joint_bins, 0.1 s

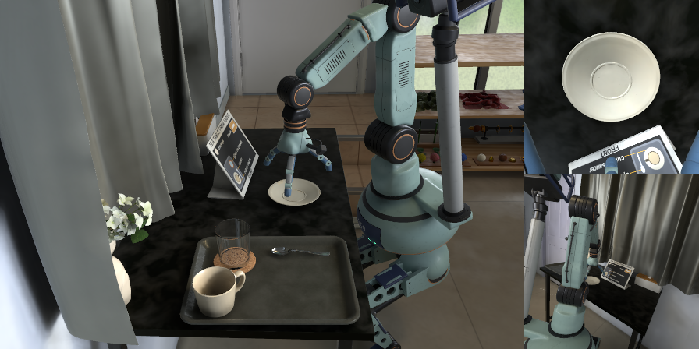R joints -6 -16 127 -2 55 11, 315 28 67, 1 0 -100, 100 -6 1, 142, tips 0 -104 131, 90 52 132, -91 53 132. Torso joints 16. Base. Camera 781 1095 725, -29 -83 -49, -94 34 -3

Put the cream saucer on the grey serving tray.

128 131 132 128 121 128 255 128 126 127 129 129 127 127 129 127 128 128 128 128
